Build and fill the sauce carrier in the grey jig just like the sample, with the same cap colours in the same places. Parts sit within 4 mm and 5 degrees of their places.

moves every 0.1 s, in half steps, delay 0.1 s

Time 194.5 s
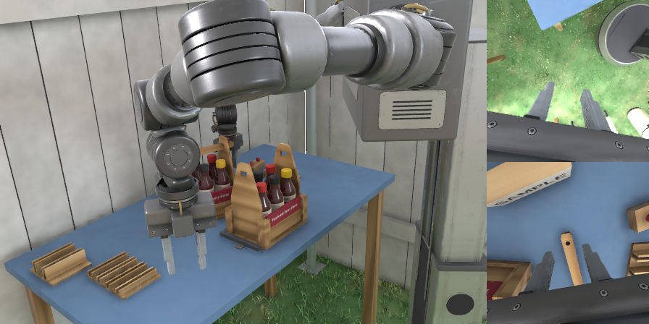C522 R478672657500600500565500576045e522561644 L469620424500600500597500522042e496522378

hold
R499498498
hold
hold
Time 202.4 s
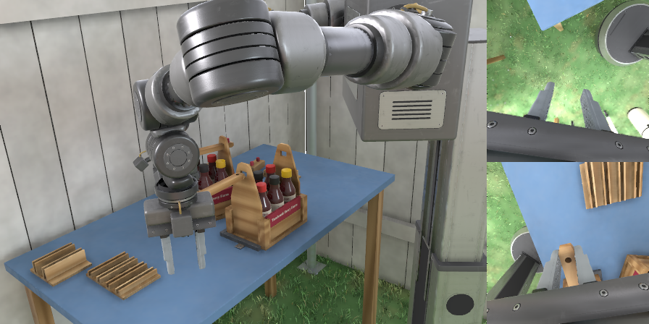C522 R454635510499600500424500565021e483538557 L469620424500600500597500522042e496522378

R517498520500498500500
R521500522
R530500535
R542500549
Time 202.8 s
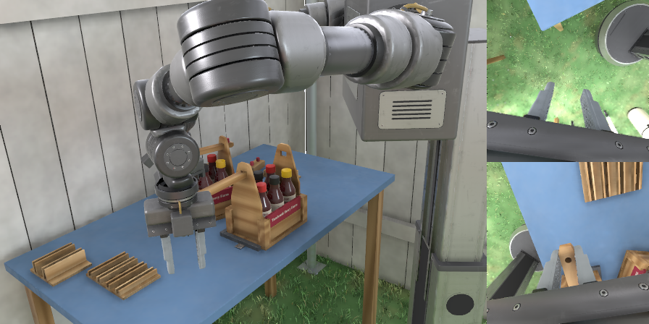C522 R458634515499600500424500565021e482537564 L469620424500600500597500522042e496522378

R550500560
R552500563
R554500565
R555500564
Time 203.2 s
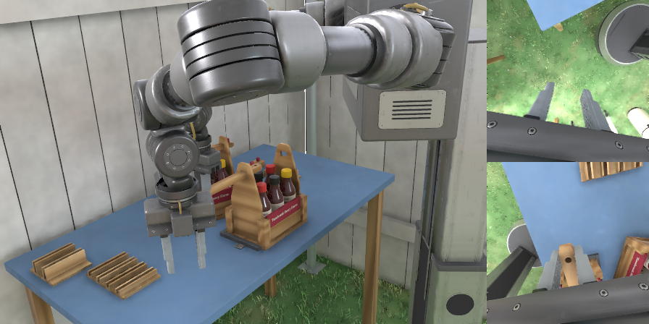C522 R467634525499600499424500565021e482536576 L469620424500600500597500522042e496522378

R555500564
R554500562
R549500558
R545500554e513496552
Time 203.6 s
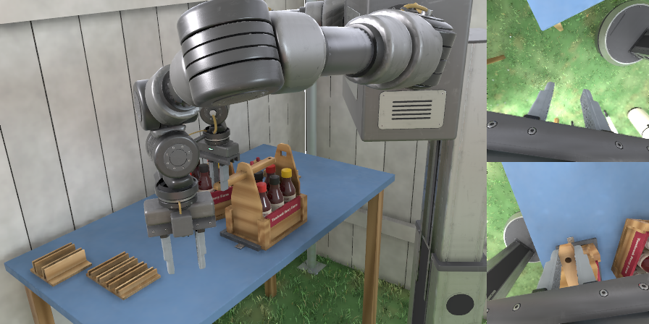C522 R479634539499600499424500565021e484536593 L469620424500600500597500522042e496522378

R535500542e511496539
R525500529e509496530
R521500522e506494523
R519500520
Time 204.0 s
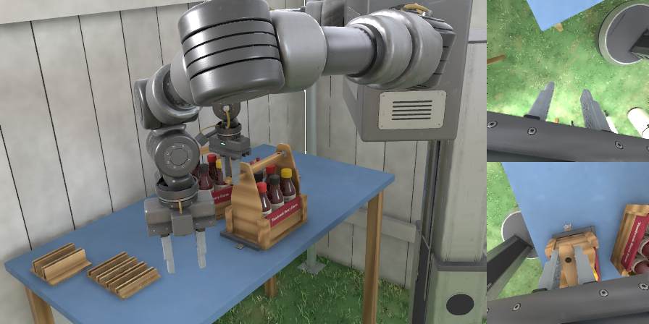C522 R485634546499600499424500565021e486535600 L469620424500600500597500522042e496522378

R519500523
R520500525
R520500525
R518500519
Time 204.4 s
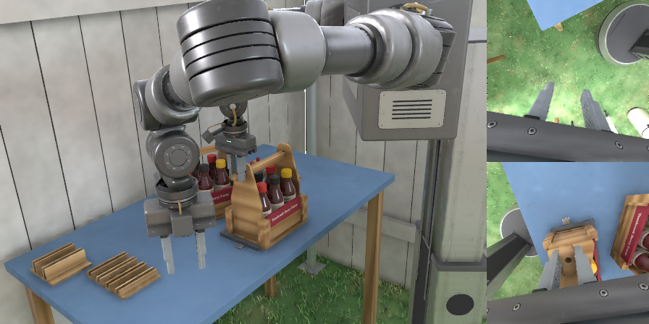C522 R489634551499600499424500565021e488535604 L469620424500600500597500522042e496522378

R511500512
hold
hold
hold
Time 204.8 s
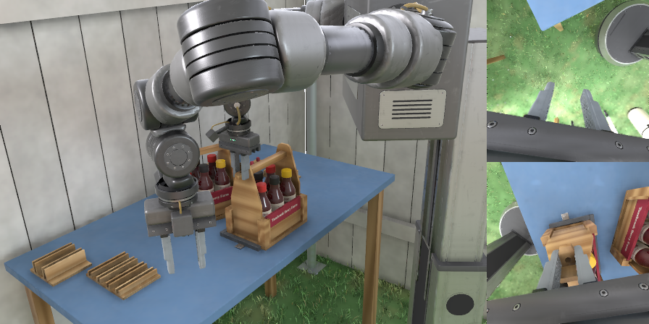C522 R491635553499600499424500565021e488535606 L469620424500600500597500522042e496522378

hold
R500500500500500500515
hold
hold
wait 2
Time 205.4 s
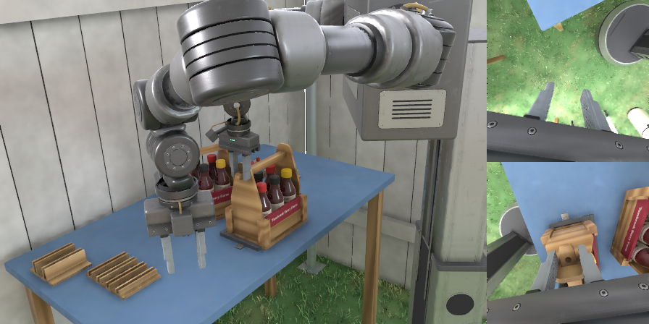C522 R490635553499600499424500565036e488535606 L469620424500600500597500522042e496522378

hold
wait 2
R500482500
R500460500
R500434503
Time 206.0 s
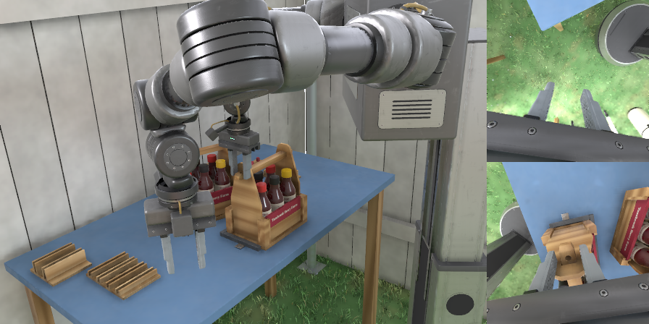C522 R490632552499600499424500565036e488535606 L469620424500600500597500522042e496522378

R502422513500502500497
R505438548500510500500
R507470589500516500500e548472588
R507498620499522498500e567494612
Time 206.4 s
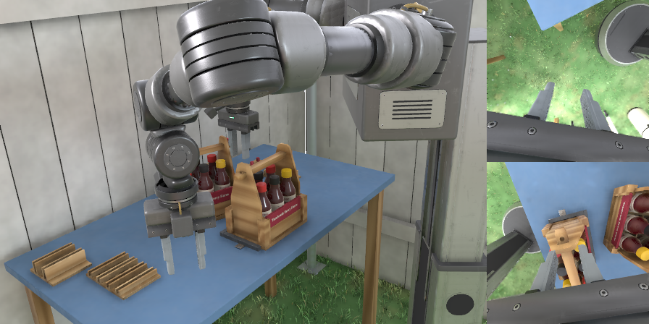C522 R491619561499600499428499569033e494523616 L469620424500600500597499522042e496522378

R506514633499524498500e578508614
R506520636500526500500e588514614
R506520633502524499500e591518600
R508518632502524499500e597516591
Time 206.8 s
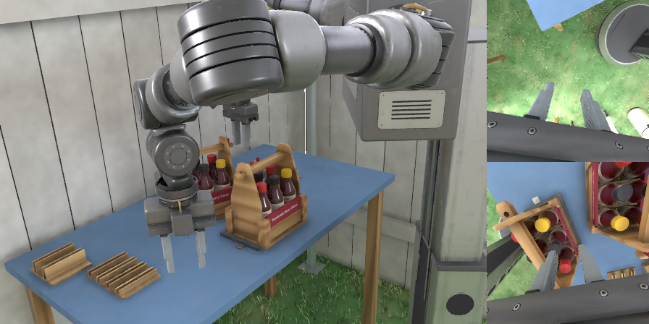C522 R492623588499600499441500581033e511525639 L469620425500600500597500522042e496522378

R508518632502526499500e600516581
R507524630500526500500e595518568
R508534629500524500500e584522553
R506550626503522500500e573530544
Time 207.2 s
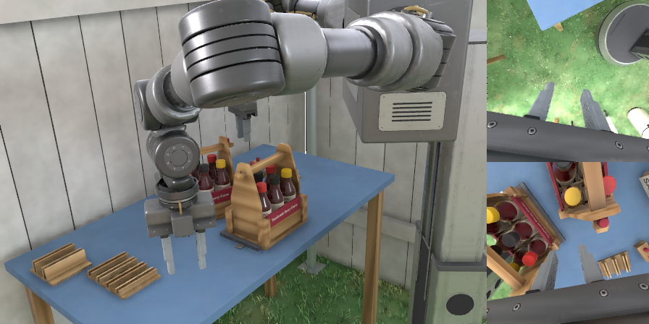C522 R493627615500600499456501590033e530529654 L469620424500600500597500522042e496522378

R507562620503522500500e562546532 Le500500500
R506566616501522502500
R506566616500522500500
R504566615500522500500
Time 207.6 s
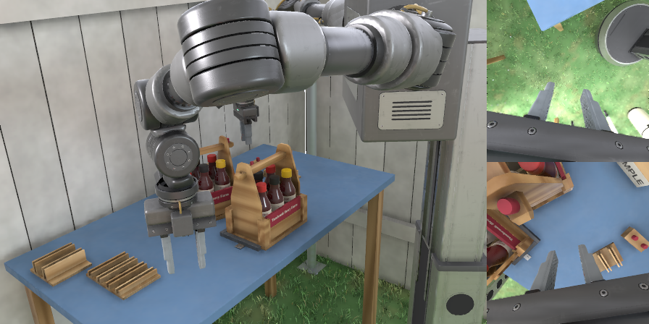C522 R494640639500600499470501595033e541537659 L469620424500600500597500522042e496522378

R505568617501522502500
R505568614503522500500
R505568614503522500500
R502568614501522502500
